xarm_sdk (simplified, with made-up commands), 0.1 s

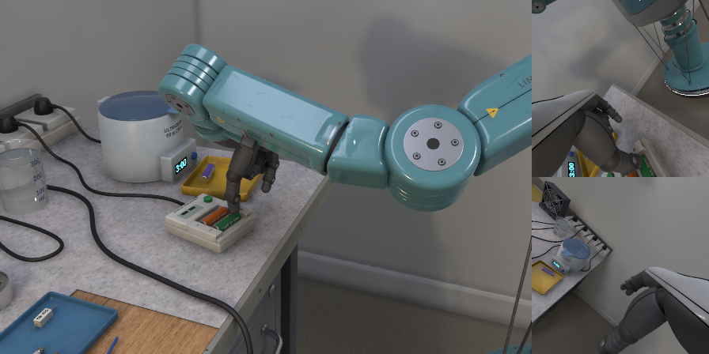R 537 -11 320, 0 0 -100, 100 0 0, 96, tips 15 -12 123, 21 106 124, 4 106 125. L 555 308 43, 7 -1 -100, 22 97 1, 40, tips 15 -8 124, 15 -84 126, 6 -43 74. Camera 247 1004 460, 34 -82 -46, -93 -38 -1
right.set_servo_cartesian([536.6, -10.9, 320.2, 180.0, 0.0, 90.0])
right.set_gripper_position(850)
right.move_thumb(15.0, -12.0, 123.1)
right.move_index(21.2, 105.6, 124.3)
right.move_middle(4.0, 106.3, 125.3)
left.set_servo_cartesian([555.5, 308.2, 42.7, 179.7, 4.2, 167.0])
left.set_gripper_position(358)
left.move_thumb(14.6, -8.3, 123.9)
left.move_index(14.9, -84.3, 125.6)
left.move_middle(6.3, -43.2, 74.1)

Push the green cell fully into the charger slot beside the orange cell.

right.set_servo_cartesian([537.5, -10.4, 319.6, 180.0, 0.0, 90.0])
left.set_servo_cartesian([555.0, 309.1, 30.4, 180.0, 4.0, 167.0])
left.set_gripper_position(346)
left.move_thumb(15.1, -9.7, 123.8)
left.move_index(15.0, -85.2, 125.6)
left.move_middle(6.3, -43.6, 73.7)
